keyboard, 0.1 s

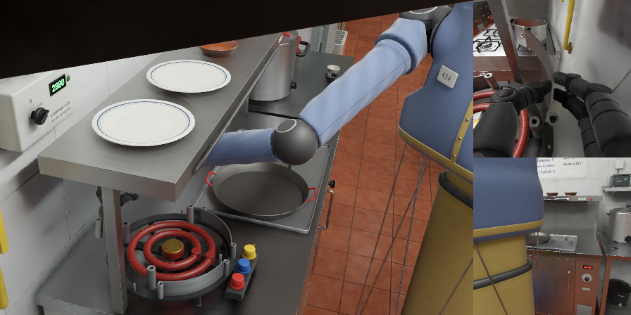R -305 876 1190, -35 39 -85, -92 1 38, 0, tips 0 -10 176, 15 9 177, -15 8 178. Base. Camera 1070, 3 51 86, 100 -5 0

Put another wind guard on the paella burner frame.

> f3 s2 i2 q2
